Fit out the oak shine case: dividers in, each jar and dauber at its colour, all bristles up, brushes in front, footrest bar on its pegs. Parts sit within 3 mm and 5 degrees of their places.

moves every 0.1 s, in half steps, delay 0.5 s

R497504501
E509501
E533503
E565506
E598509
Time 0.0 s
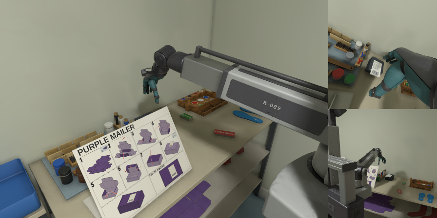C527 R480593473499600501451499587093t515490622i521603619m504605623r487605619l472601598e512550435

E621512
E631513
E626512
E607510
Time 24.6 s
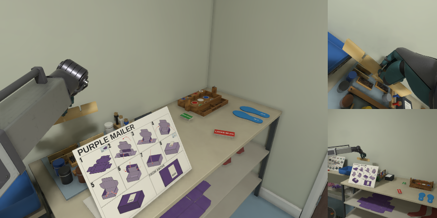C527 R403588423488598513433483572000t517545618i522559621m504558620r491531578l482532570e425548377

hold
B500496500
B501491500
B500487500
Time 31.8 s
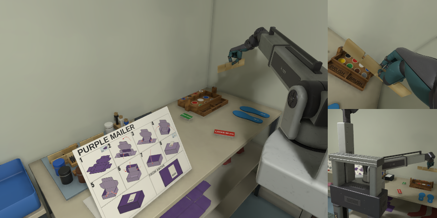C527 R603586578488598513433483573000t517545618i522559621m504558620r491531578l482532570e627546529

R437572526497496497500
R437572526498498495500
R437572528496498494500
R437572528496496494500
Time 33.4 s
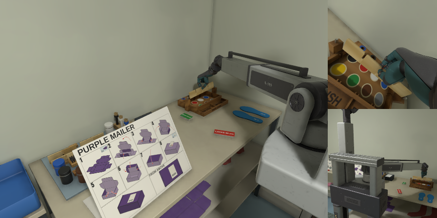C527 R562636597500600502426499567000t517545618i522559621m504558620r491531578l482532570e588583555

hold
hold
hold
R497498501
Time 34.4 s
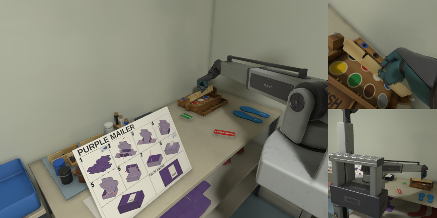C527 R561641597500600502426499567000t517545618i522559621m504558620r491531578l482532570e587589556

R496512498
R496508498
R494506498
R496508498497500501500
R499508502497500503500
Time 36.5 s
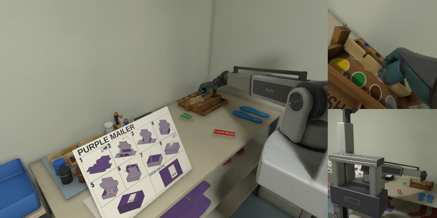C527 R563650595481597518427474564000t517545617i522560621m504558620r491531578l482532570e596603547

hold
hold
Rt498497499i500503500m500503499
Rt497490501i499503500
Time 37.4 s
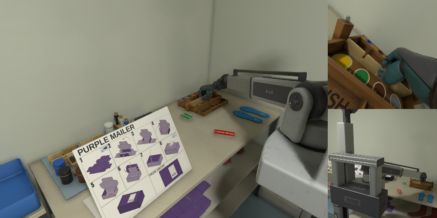C527 R562654595480596518428473563004t516542617i522562621m504560620r491531578l482532570e597607547

Rt499499501
Ri500501500m500501501
Rm500501501
hold
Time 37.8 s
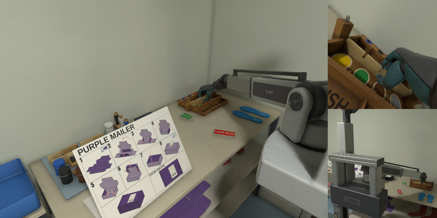C527 R562654595480596518428473564021t514530620i521566622m505565620r491531578l482532570e597607547

Ri500500501
R498500499i500499500
R498490499i500500501
R498476499
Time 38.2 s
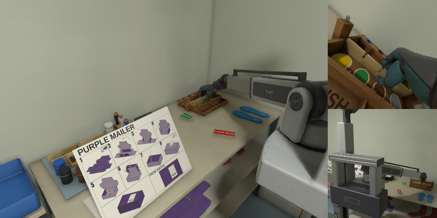C527 R563654595480596518428473564024t513528621i521566623m504567622r491531578l482532570e597607547

R501460498i500501500
R503444497i500503500
R510426496i500503500
R520414493i500503500
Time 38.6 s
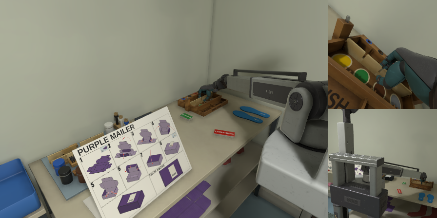C527 R563654595480596518428473564024t513528621i521567623m504568623r491531578l482532570e597607547

R528410490497502497500i500503500
R536412486495502496500i500503500
R543414485493502495500
R550418484493504495500
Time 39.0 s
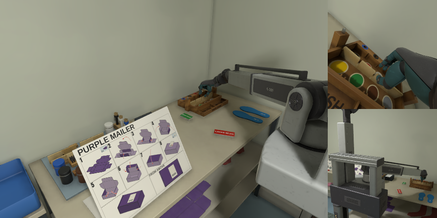C527 R564643594481596519428473563025t513528621i521569624m504568623r491531578l482532570e597600546

R556424480494504493500
R561426477494502493500
R561428477495502496500
R563430478495504496500
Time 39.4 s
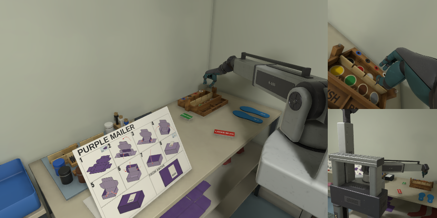C527 R571623591483597517428476565027t513528621i521573624m504568623r491531578l482532570e602582543

R563430478493504495500
R564432476494502493500
R564434476496502494500
R563440478495502496500
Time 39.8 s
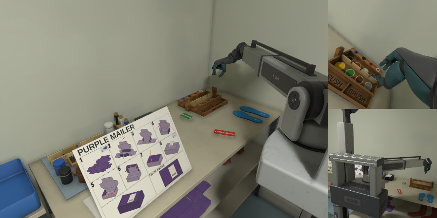C527 R585606587487598513429482568027t513528621i521573624m504568623r491531578l482532570e611564540

R555452481493502495500
R544466483493502495500
R531486489495502496500
R517502494497502497500
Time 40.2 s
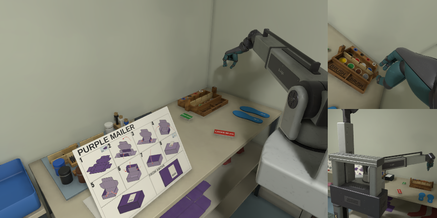C527 R602588580491599509430487570027t513528621i521573624m504568623r491531578l482532570e625546534

R505506498
R498504499
hold
hold
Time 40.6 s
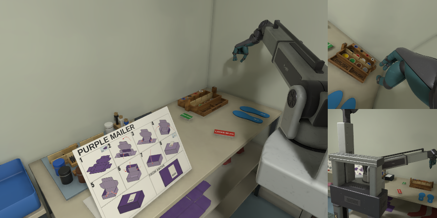C527 R612581577494600506431491572027t513528621i521573624m504568623r491531578l482532570e632539533

R497500501
B500502500
B500506500
B500511500
B500517500
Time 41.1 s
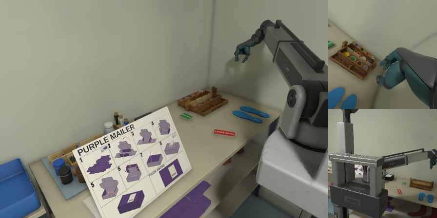C527 R614582576495600505431493572027t513528621i521573624m504568623r491531578l482532570e634538532

B500522501
B500526501
B500530500
B501533499
B501536499
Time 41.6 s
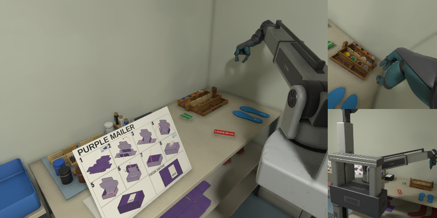C527 R614582575495600505431493572027t513528621i521573624m504568623r491531578l482532570e632538530

B500540500
B500544500
B500548500
B500552500
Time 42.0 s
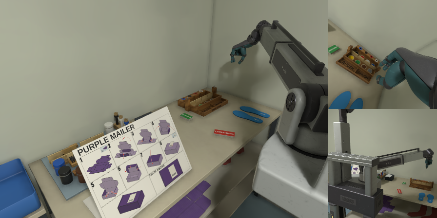C527 R603581567495600505431493572027t513528621i521573624m504568623r491531578l482532570e620538522

B501556500
B501559500
B500562500
B501567497
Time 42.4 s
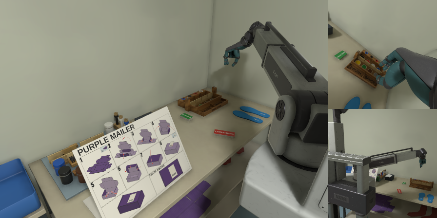C527 R590581555495600505431493572027t513528621i521573624m504568623r491531578l482532570e606538510

B501568499
B500568501
B500569501
B500570501
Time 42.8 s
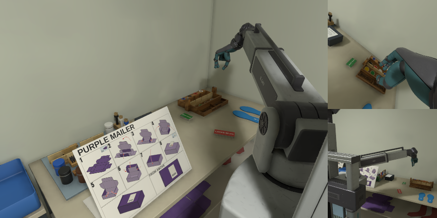C527 R570582539495600505431493572027t513528621i521573624m504568623r491531578l482532570e588538494

B501571500
B501572500
B500576502
B500575501
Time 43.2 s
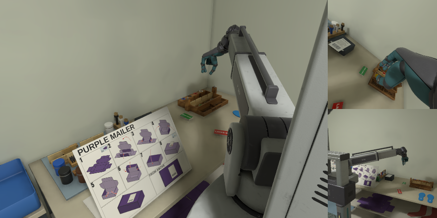C527 R549581518495600505431493572027t513528621i521573624m504568623r491531578l482532570e568537470

B501573500
B501571500
B501571500
B500570500
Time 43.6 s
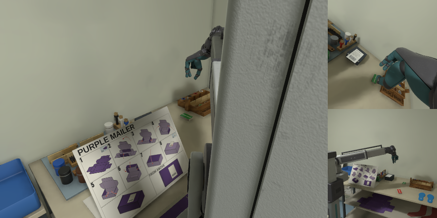C527 R525579494495600506431492572027t513528621i521573624m504568623r491531578l482532570e545538451

B500569500
B500568500
B501566500
B501564500
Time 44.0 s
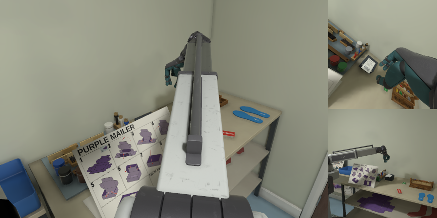C527 R501581476495600505431493572027t513528621i521573624m504568623r491531578l482532570e522539432

B501561500
B500558500
B500556500
B500553500
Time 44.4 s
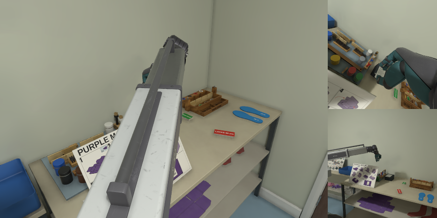C527 R478581455495600505431493572027t513528621i521573624m504568623r491531578l482532570e498539411

B500549500
B501545500
B501541500
B500538500
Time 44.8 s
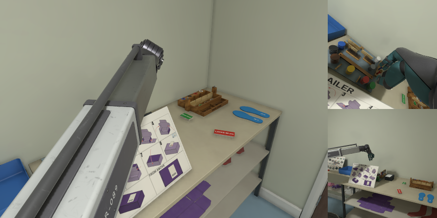C527 R455581434495600505431493572027t513528621i521573624m504568623r491531578l482532570e473539388

B500534500
B500529500
B500525500
B500520500
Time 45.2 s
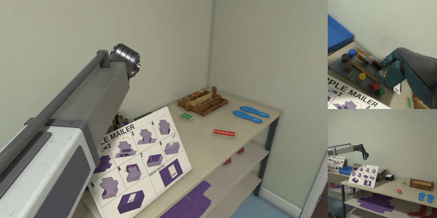C527 R441581421495600505431493572027t513528621i521573624m504568623r491531578l482532570e461539378

B500516500
B500511500
B500507500
B502502500
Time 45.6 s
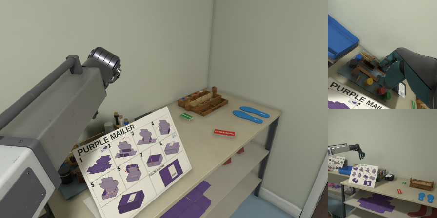C527 R428581410495600505431493572027t513528621i521573624m504568623r491531578l482532570e448539366

B508501500
B518501500
B530502500
B540503501
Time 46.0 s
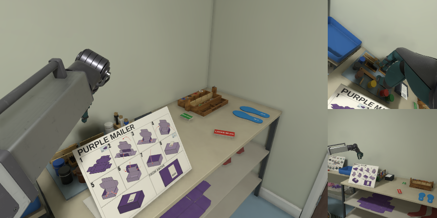C527 R424581406495600505431493572027t513528621i521573624m504568623r491531578l482532570e444539362

B548504501
B554504501
B558504500
B559504500
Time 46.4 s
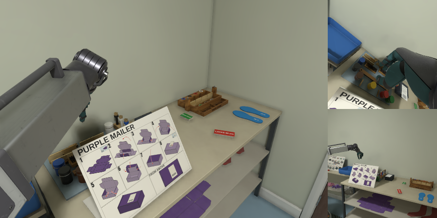C527 R421581408495600505431493572027t513528621i521573624m504568623r491531578l482532570e441539365

B559504501
B556504501
B551504501
B544504500
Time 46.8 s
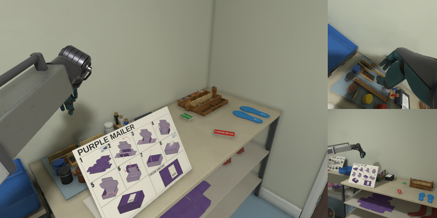C527 R403581425495600505431493572027t513528621i521573624m504568623r491531578l482532570e421539384

B535503500
B524502500
B513501500
hold
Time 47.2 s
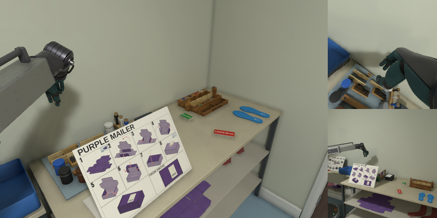C527 R386582441495600505431493572027t513528621i521573624m504568623r491531578l482532570e407539397

hold
hold
hold
hold
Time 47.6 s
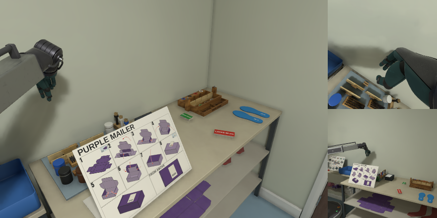C527 R374582452495600505431493572027t513528621i521573624m504568623r491531578l482532570e395539408

R502514505t502502501i503490499m502497500
R507526509t502503501m502496500
R513542516498500499500t502501500i501491499m502499500
R519560521499502497500t502507498i499493499m501497499r500499498l501500499
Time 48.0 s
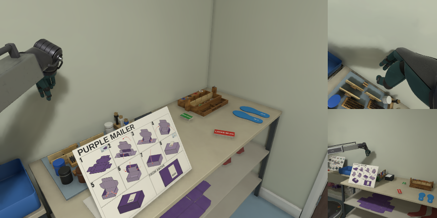C527 R374581452495600505431493572027t513528621i521573624m504568623r491531578l482532570e394539408

R527576529499502497500t501500500i499500500m501500500r501500500l501500501
R530586532497502497500t501505499i500499500m500496499r500500499l501500500
R533592535t500499501i501503500m500500501r500501500l500501501
R535594536499502497500
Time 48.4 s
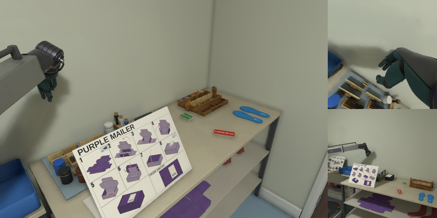C527 R374584453495600505431493572021t514529622i524566623m505565623r491531578l482532570e395541409

R535596536499502497500
R532596533499500497500r500499500
R530594532499500497500t500499500
R529592529499502497500
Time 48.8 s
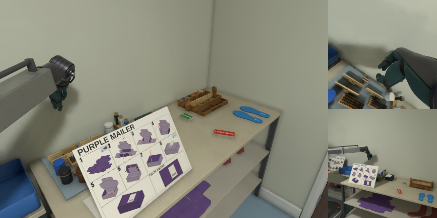C527 R380599459497600503431495573015t515533621i523562623m507564622r492531578l482532570e399554415

R523580523499502497500
R515566517499502497500
R508550512499502497500
R502534505
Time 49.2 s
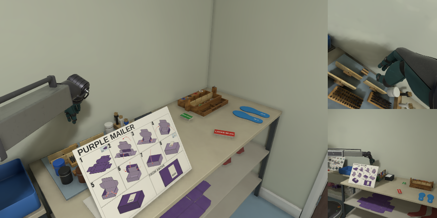C527 R389620467498600502432497573016t515532622i524564623m507564623r491532578l482533570e406572424

R499516502
R498506499
hold
hold
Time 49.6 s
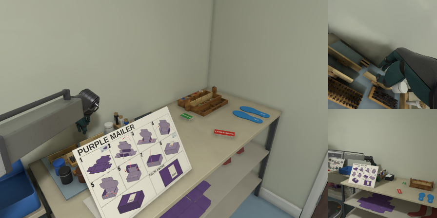C527 R394638472499600500433499574017t515532622i524564623m507564623r491531578l482533570e410587430

hold
hold
hold
R497504501
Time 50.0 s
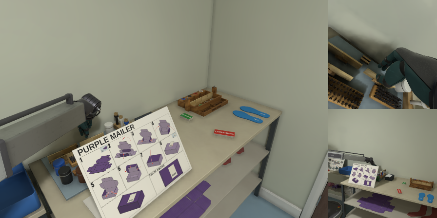C527 R395642473500600500433500574017t515532622i524564623m507564623r491531578l482533570e411590431

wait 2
R498502499
hold
R498506499
R498516499
R499528497
R499538497
R498538499
R498530499
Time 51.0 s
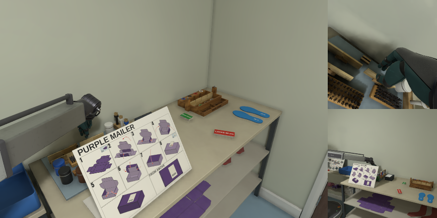C527 R395643473500600500433500574017t515532622i524564623m507564623r491531578l482533570e411591430

R498520499
R497510501501498498500
hold
R498502499500500500500
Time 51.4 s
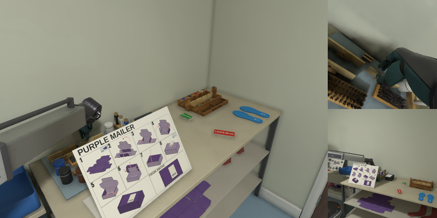C527 R395648472500600500433500574017t515532622i524564623m507564623r491531578l482533570e411595430

hold
Rt502512498i497492499m498493498
Rt503517494i498492498m498492497
Rt503516494m499492497
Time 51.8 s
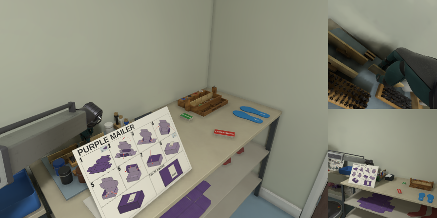C527 R395652472500600500433500574017t515531622i524564623m507564623r491531578l482533570e411599430

Rt503516493i500495499m500493497
Rt502517491i499492498m499493497
Rt502517490
Rt502517490
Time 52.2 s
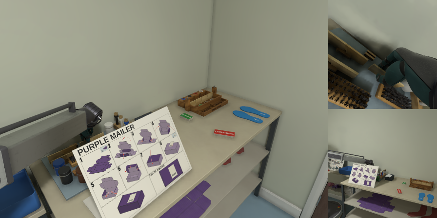C527 R395652472500600500433500574013t516534622i523562623m506562623r491531578l482533570e411599430

R497502501i499493498m501492496
hold
hold
R497490501
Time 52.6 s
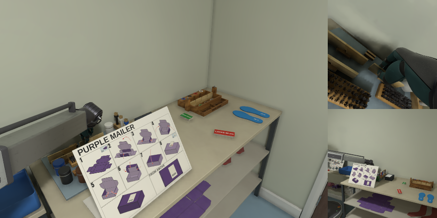C527 R395652472500600500433500574000t517543619i522559622m504558622r491531578l482533570e411599430

R497476501
R496458498
R495444496
R489426491
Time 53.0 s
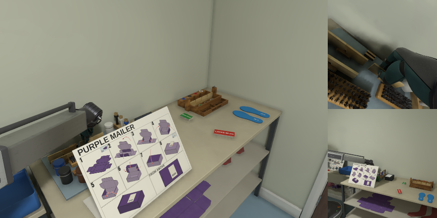C527 R395652472500600500432500574000t517544618i521558622m504558622r491531578l482533570e411599430

R482416486500502500500
R474412480500510500500
R466412473500520500500
R460414466503524499500
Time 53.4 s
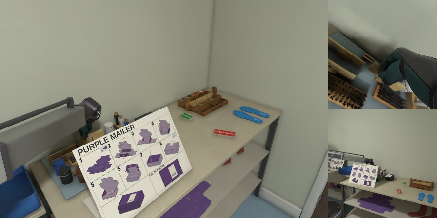C527 R395645472500600500433500574000t517544618i521559622m504558621r491531578l482533570e411594430

R455420462503524499500
R452424459502524501500
R449426457502524501500
R445428455503524499500
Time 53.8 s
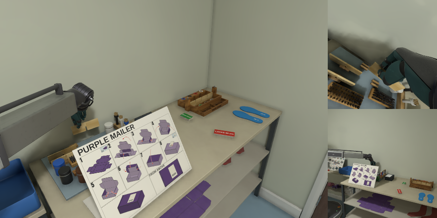C527 R390626468500600501437500577000t517544618i521559622m504558621r491531578l482533570e407578426

R446430454501524498500
R446430454500526500500
R443430455502526501500
R443432455503522499500
